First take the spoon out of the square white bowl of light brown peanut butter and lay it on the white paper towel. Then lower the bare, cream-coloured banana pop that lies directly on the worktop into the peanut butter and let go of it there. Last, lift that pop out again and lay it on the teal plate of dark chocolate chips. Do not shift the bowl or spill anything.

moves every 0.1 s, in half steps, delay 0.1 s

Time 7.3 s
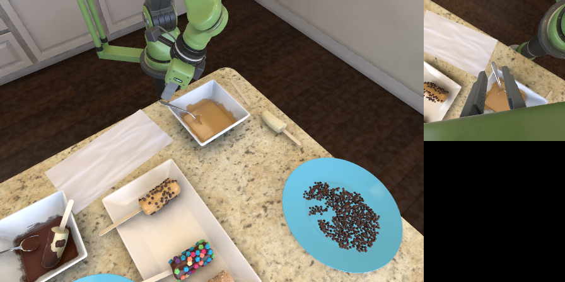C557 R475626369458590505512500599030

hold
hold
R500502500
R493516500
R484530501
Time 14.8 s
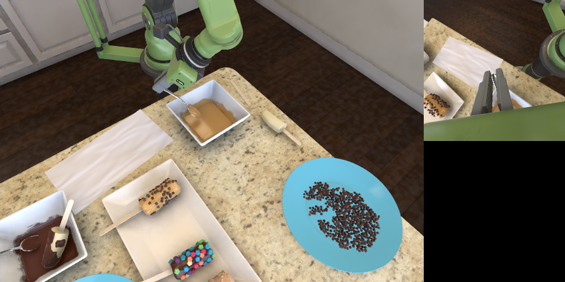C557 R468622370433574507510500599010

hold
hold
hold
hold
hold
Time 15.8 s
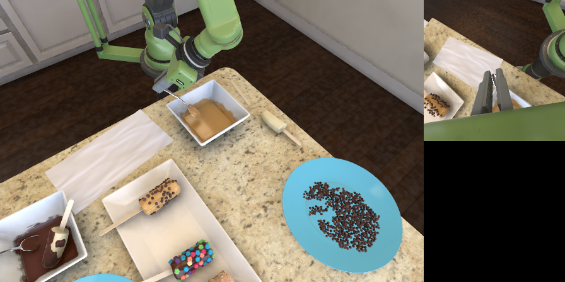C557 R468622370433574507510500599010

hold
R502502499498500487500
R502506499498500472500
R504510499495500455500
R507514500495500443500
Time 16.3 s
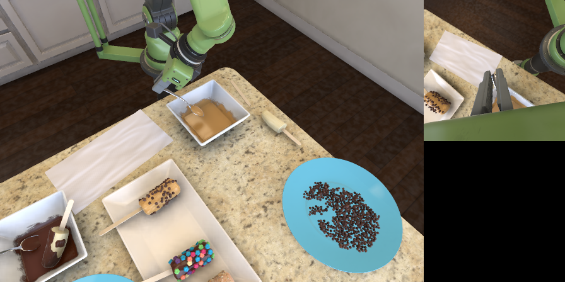C557 R468623369444582506510500599010

R507514500493500434500
R504512495493498434500
R484510477496486445500
R459508455497472461500
R432506437500460476500
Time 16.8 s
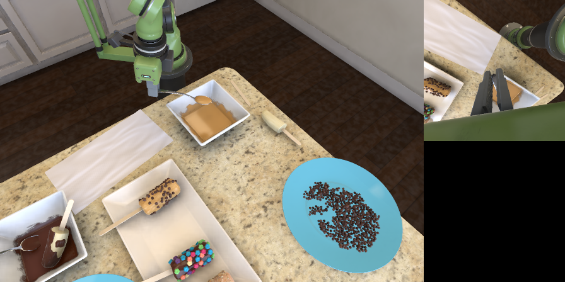C557 R467626366492600501504499600010

R414506425501452487500
R407506421500448493500
R406510419501448494500
R411524423502450496500
R418546430502454496500
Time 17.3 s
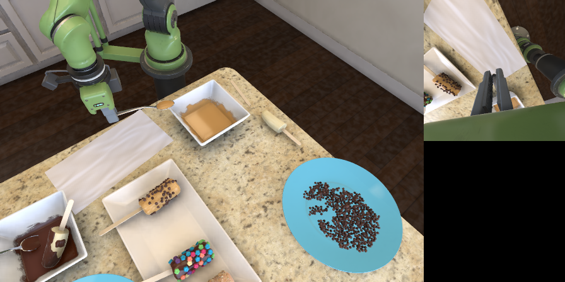C557 R445628347504600501463500593010

R439576447502464496500
R463596467502478499500
R484596484
R495580496501496502500
R500554500
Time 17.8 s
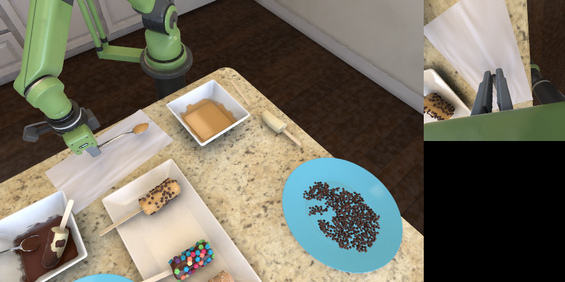C557 R433648337505600503444500583010

R503534501500500500512
R503516501
hold
hold
R500500500
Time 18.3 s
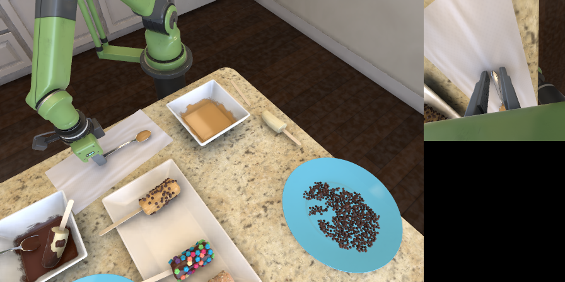C557 R434655337505600504444500583022

hold
hold
R500476500500496500500
R503450501498492501506
R513418501498486504500
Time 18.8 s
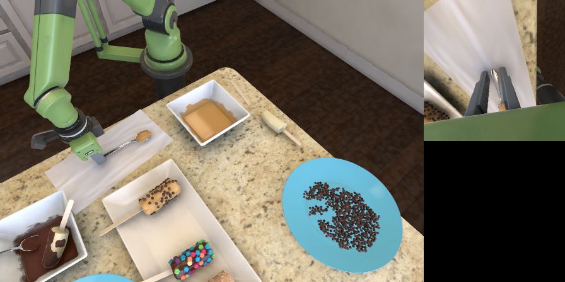C557 R434652337505600504442500582022

R529404504498480504507
R559412508496470505500
R588434512495462506500
R611464516493460507500
R619486518492458506500
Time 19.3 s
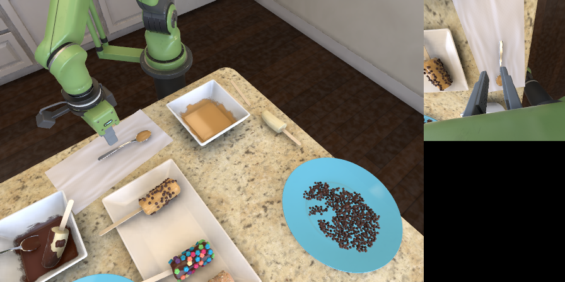C557 R448632339500600500424500565029

R623498517491458504500
R622500515492460503500
R625502516492460503500
R626502517491460501500
R626502517491458501500
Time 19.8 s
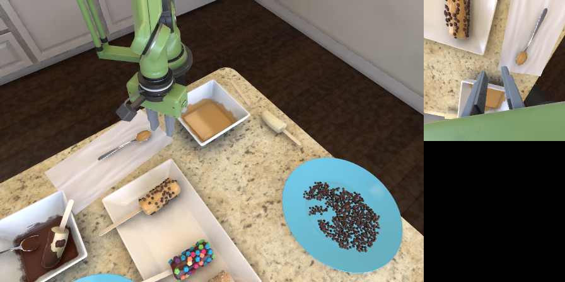C557 R482631344496600491405499531029

R625500516490458500500
R625500516490458500500
R628500516490460500500
R627502515489460498500
R628502516491458497500
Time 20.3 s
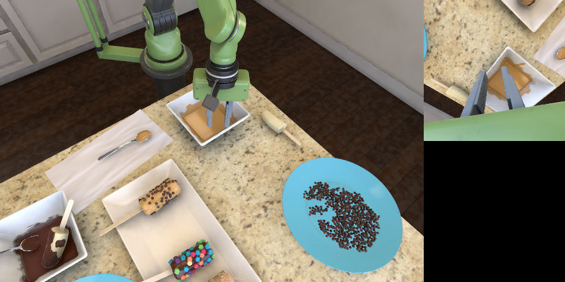C557 R511631348499598482400499498029

R628502516491458497500
R627500515491458497500
R628506513491458494500
R627514512491456494500
R607534504491458494500
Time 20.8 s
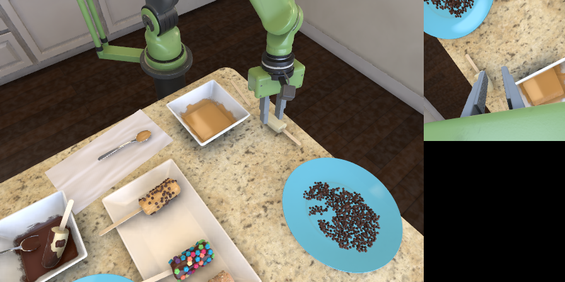C557 R543631352510596475408500462029

R584550495491460494500
R553550488494472495500
R526538489497482495500
R509524492
R502514496
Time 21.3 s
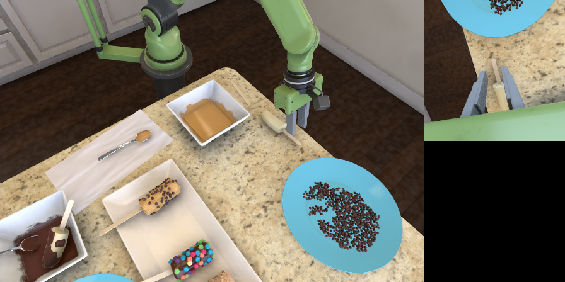C557 R558641351520594474421500439029

hold
R501502497500498500500
hold
R500500500500500500500
hold
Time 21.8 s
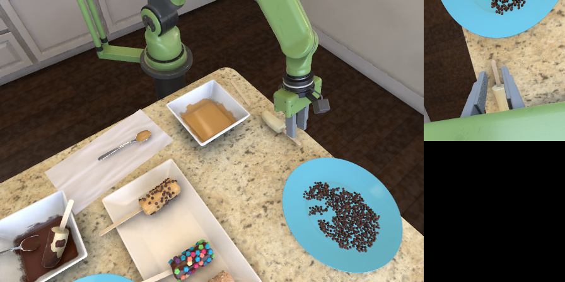C557 R559642351520594474421500438029

hold
R502516496
R506532491
R508542490
R509542489
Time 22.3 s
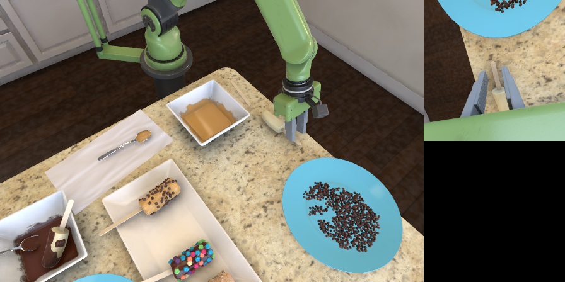C557 R559646350520594474421500439029

R507536493
R505526494
R502512496
hold
R500500500
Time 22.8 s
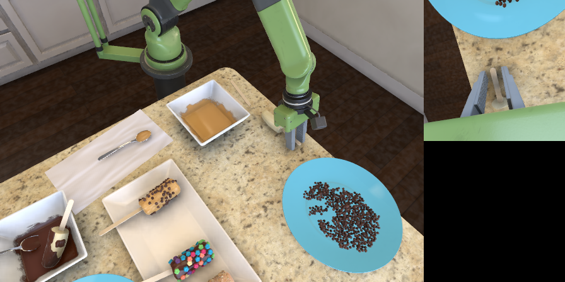C557 R561653348520594474421500439029

R500500500500500500480
hold
hold
hold
hold
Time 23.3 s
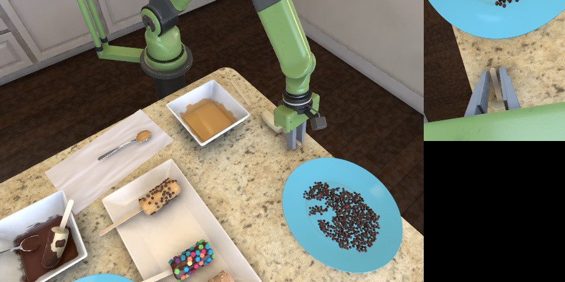C557 R561653348520594474421500439015

hold
R500496500
R500482500500504500500
R500462500500506500500
R500444500500510500500
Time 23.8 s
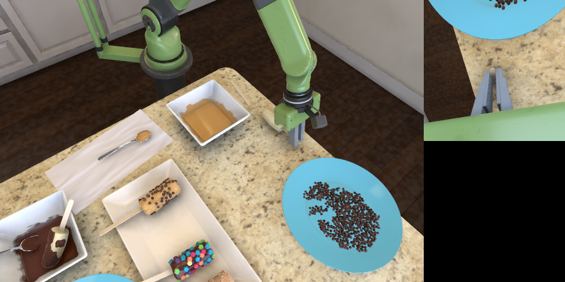C557 R561651348520594473420500440009

R500434500500516500500
R500428500500520500500
R500432500500522500500
R499446498500518500500
R500462500500512500500
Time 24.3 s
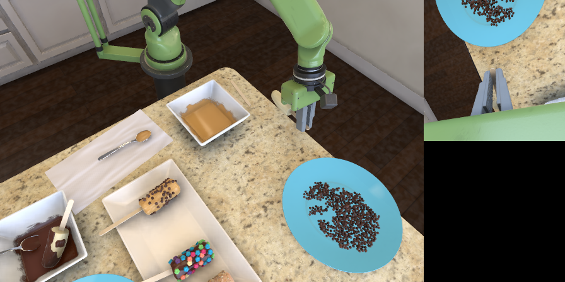C557 R561634348516594471412500453009

R500480500500506500500
hold
hold
hold
R476500500500512500500
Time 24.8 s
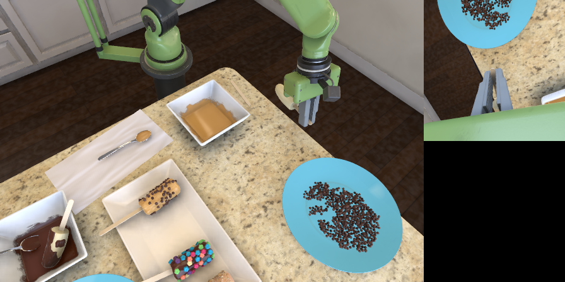C557 R561630348515594470410500456009

R447498500497526499500
R412494500494542499500
R389492501494554499500
R375492501494560499500
R370492502493564500500
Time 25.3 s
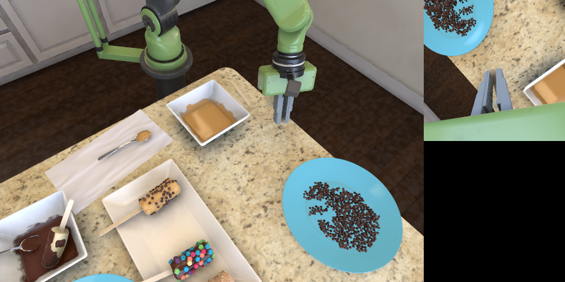C557 R542629348505593463401500487009

R369494500492564503500
R369494500492564503500
R367492502493564505500
R367492504493566505500
R369492503493564505500
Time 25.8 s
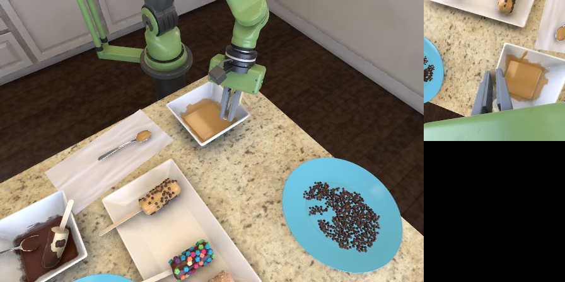C557 R505627348480590461412500547009

R371496504491562508500
R387510502484554519500
R409528502474544530500
R446536499472526534500
R474536498474512533500
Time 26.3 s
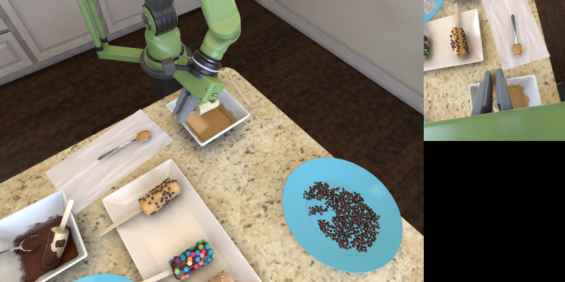C557 R481630349453580462437500578009

R494532499483502521500
R500526500491500511515
R500516500
hold
hold
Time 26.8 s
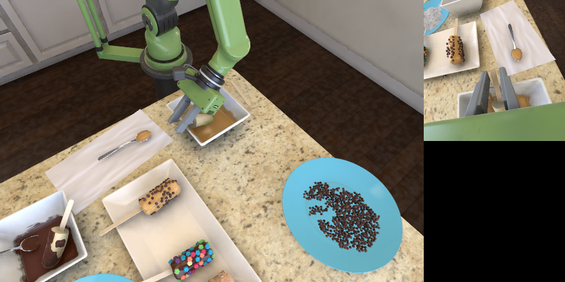C557 R479637349442568455439500579024

R500498500502500499500
R504494502506500491500
R506488505515500483503
R508482509522500472500
R514476510527500465504
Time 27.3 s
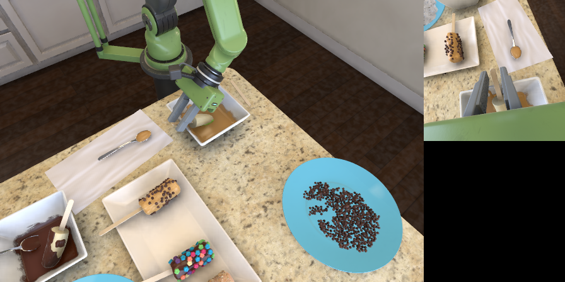C557 R480635349448575460439499579024

R515474511528500463500
R514476510525500466500
R510482508519500475500
R508488504513500484500
R505496504507500493500
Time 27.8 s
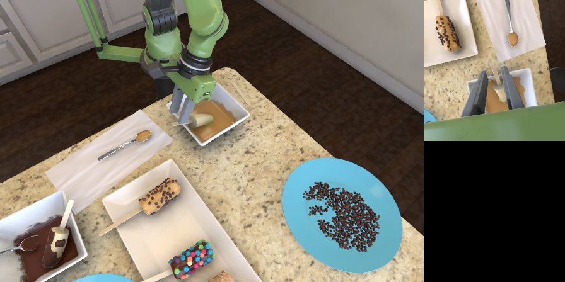C557 R483629352471593478439500579028

R503498501502500496500
hold
R500500500
hold
hold
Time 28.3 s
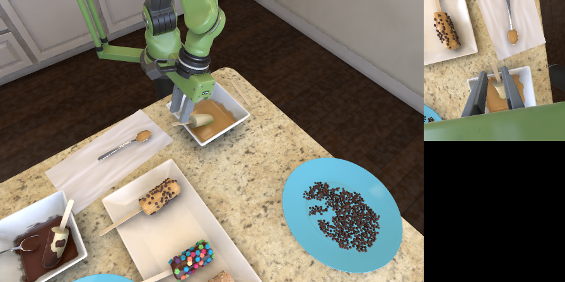C557 R484629352474594479439500579028

R496514498
R491528494
R488536494
R489534495499500503500
R492530496
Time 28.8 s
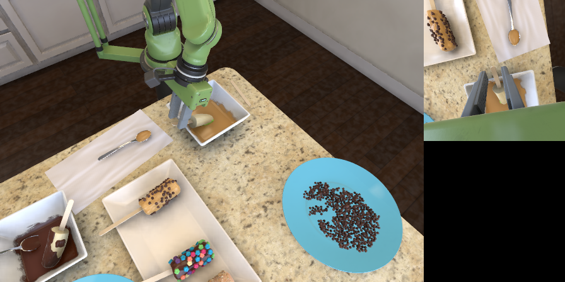C557 R482634351474594479439500579028

R494524495
hold
hold
R500500500
R500500500500500500481
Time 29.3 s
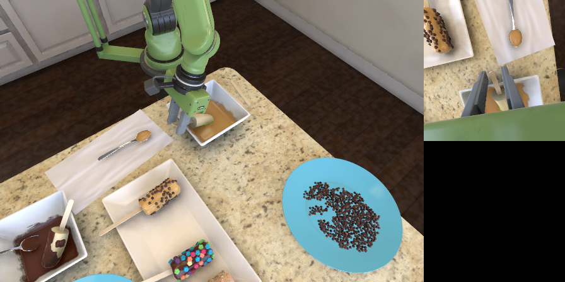C557 R481638350472594479439500579028

hold
hold
hold
hold
hold
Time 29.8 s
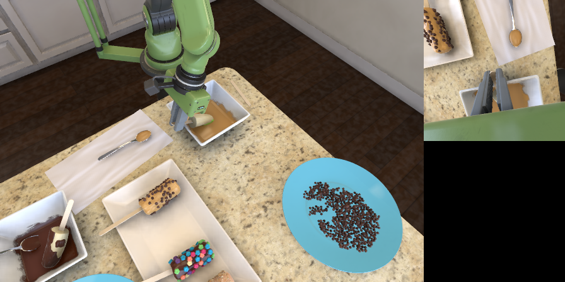C557 R481638350472594479439500579010

R500492500502500496500
R500480500508500490500
R501468502515500483500
R504460502519500475500
R505458504521500471500
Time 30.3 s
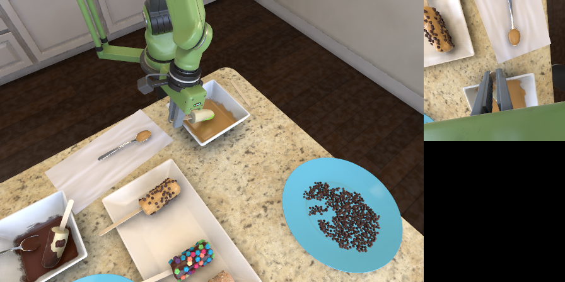C557 R481634350481597486439499579009

R505464504521500474500
R504472502517498479500
R503482501513498484500
R503490501508500490500
hold
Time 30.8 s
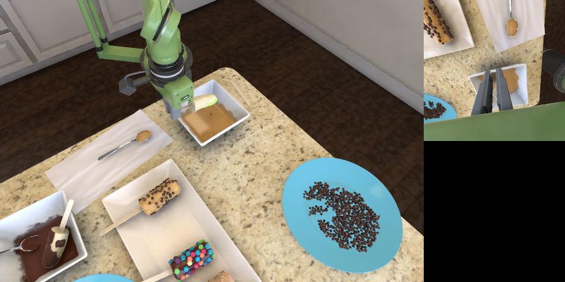C557 R482626351501600501439500579009

hold
hold
hold
hold
hold
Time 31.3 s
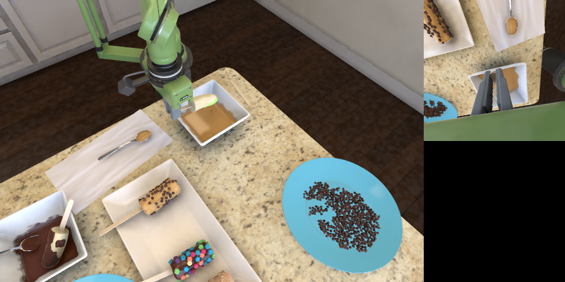C557 R482626351501600501439500579009

hold
hold
hold
hold
hold
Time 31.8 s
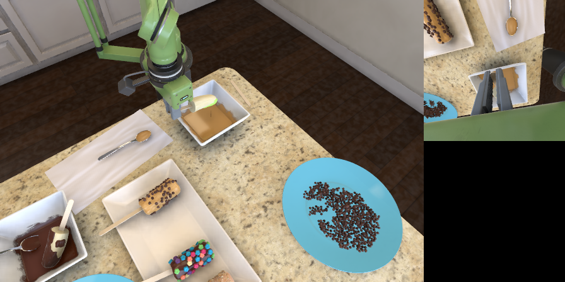C557 R482626351501600501439500579009

hold
hold
hold
hold
hold
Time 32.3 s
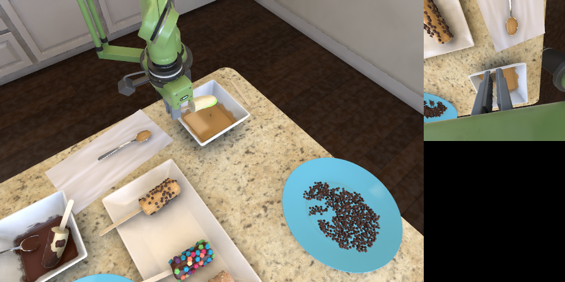C557 R482626351501600501439500579009

hold
hold
hold
hold
hold
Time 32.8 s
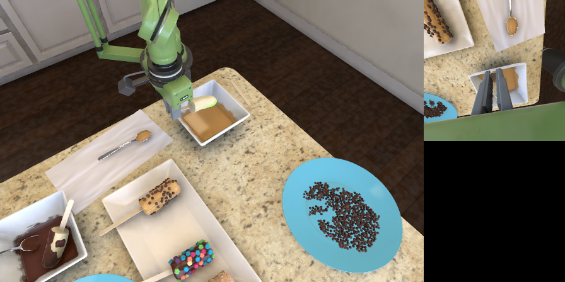C557 R482626351501600501439500579009

hold
hold
hold
hold
hold
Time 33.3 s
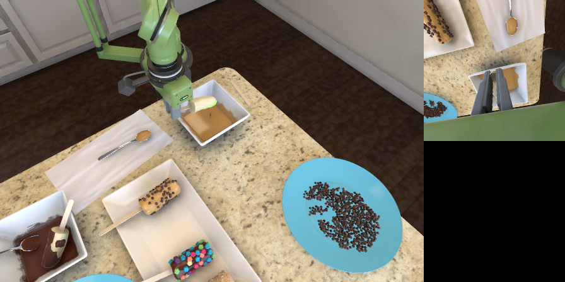C557 R482626351501600501439500579009

hold
hold
hold
hold
hold
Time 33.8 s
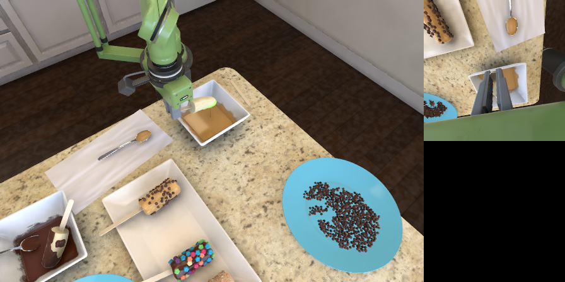C557 R482626351501600501439500579009

hold
hold
hold
hold
hold
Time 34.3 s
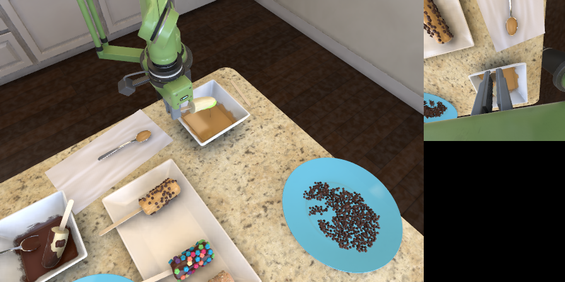C557 R482626351501600501439500579009

hold
hold
hold
hold
hold
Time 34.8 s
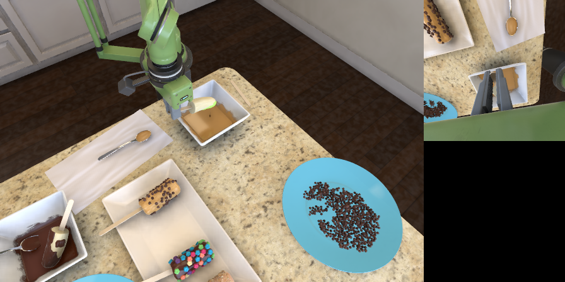C557 R482626351501600501439500579009

hold
hold
hold
hold
hold
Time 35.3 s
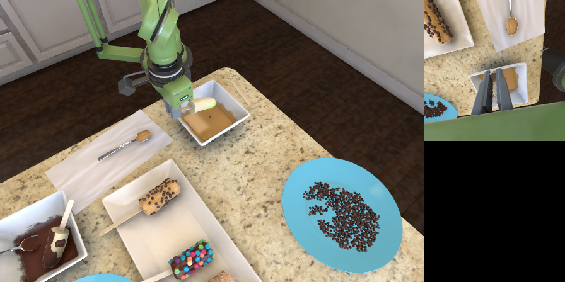C557 R482626351501600501439500579009

hold
hold
hold
hold
hold
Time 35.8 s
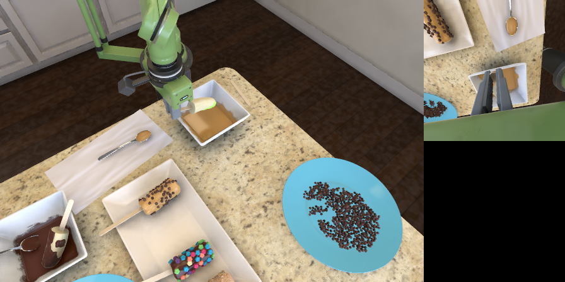C557 R482626351501600501439500579009

hold
hold
hold
hold
hold
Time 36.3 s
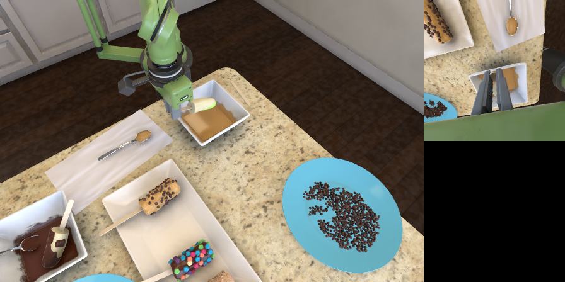C557 R482626351501600501439500579009

hold
hold
hold
hold
hold
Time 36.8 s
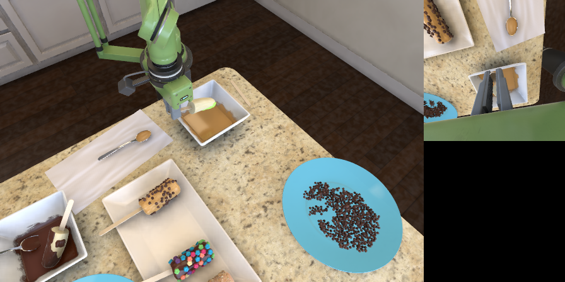C557 R482626351501600501439500579009

hold
hold
hold
hold
hold
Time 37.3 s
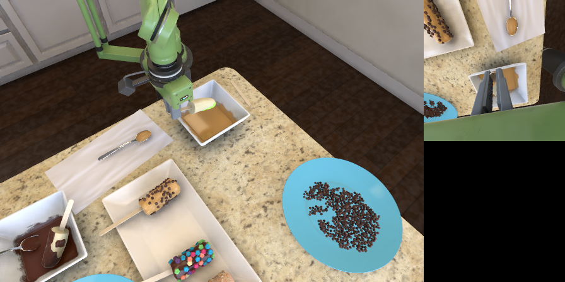C557 R482626351501600501439500579009

hold
hold
hold
hold
hold
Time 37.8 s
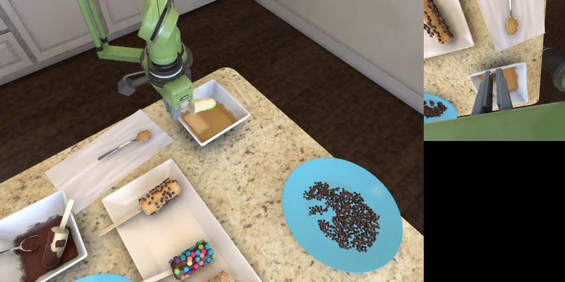C557 R482626351501600501439500579009

hold
hold
hold
hold
hold
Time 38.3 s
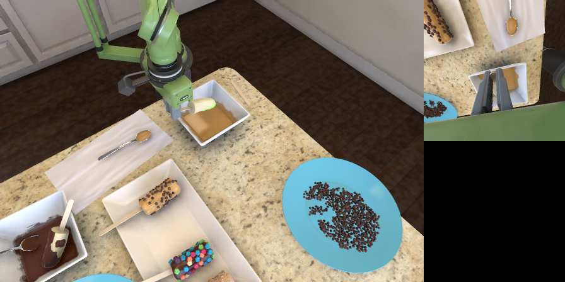C557 R482626351501600501439500579009

hold
hold
R521500495503508498500
R547502487508518497500
R576504479511528495500
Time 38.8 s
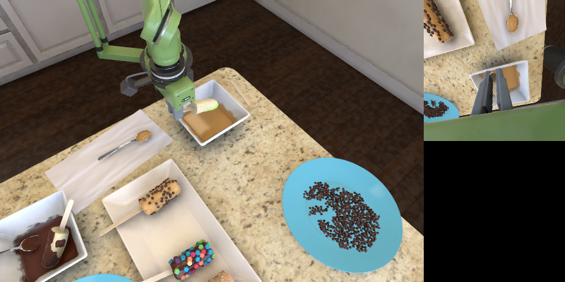C557 R485626350502600502442499581009

R598504473514536493500
R610506470515540490500
R617508468515542490500
R618512467514542488500
R618512467513542486500
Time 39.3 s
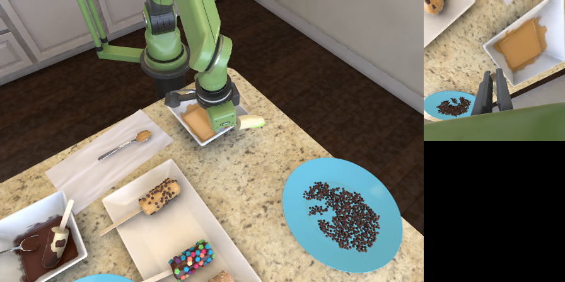C557 R511628343510599513471491595009

R618516467510540486500
R618518467510538486500
R617522465509536484500
R617524465506536484500
R614526465504534485500
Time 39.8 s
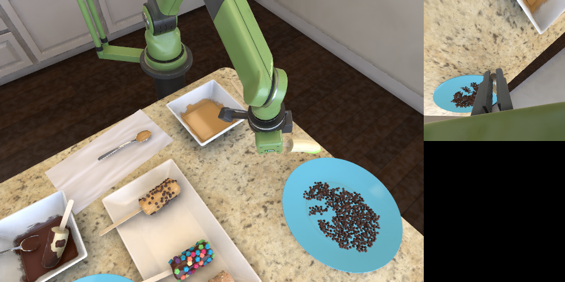C557 R544634334528595515506483598009

R610532466504532485500
R598544469504524488500
R579554474502518492500
R555554481
R535546488498504497500
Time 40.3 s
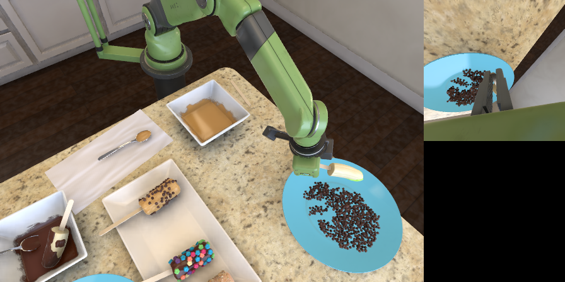C557 R565644328537592512523478595009

R516536491
R505524497499500498513
R499514498
hold
hold
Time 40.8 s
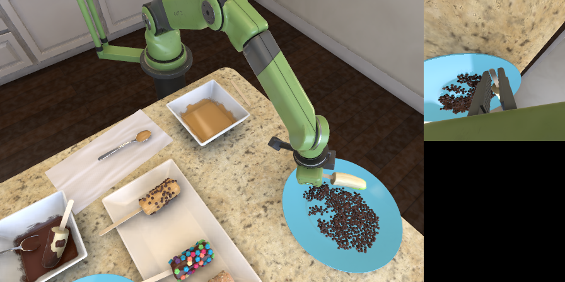C557 R568651327538592511523479595021

hold
hold
R494482499500500500504
R486462497500500500513
R477442501499502503500
